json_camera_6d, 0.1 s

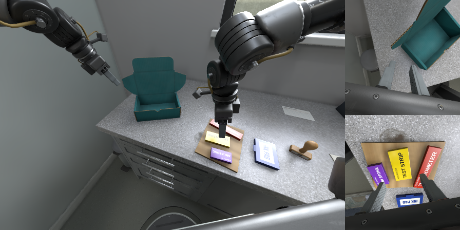R 185 42 429, 23 75 62, 30 -66 69, 71. L -250 -148 498, 32 46 83, 69 49 -54, 30. Base. Head -8 44. Camera 424, 0 -72 -70
{"right": {"position": [0.185, 0.042, 0.429], "rotation": [-0.926, -0.028, 0.376, 0.299, -0.661, 0.688], "gripper": 0.071}, "left": {"position": [-0.250, -0.148, 0.498], "rotation": [0.653, -0.739, 0.165, 0.688, 0.488, -0.538], "gripper": 0.030}, "base": [0.000, 0.000, 0.000], "head": [-0.141, 0.770]}

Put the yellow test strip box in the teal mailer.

{"right": {"position": [0.185, 0.046, 0.433], "rotation": [-0.925, -0.031, 0.379, 0.304, -0.660, 0.687], "gripper": 0.071}, "left": {"position": [-0.250, -0.147, 0.498], "rotation": [0.653, -0.739, 0.166, 0.689, 0.488, -0.537], "gripper": 0.030}, "base": [0.000, 0.000, 0.000], "head": [-0.141, 0.769]}
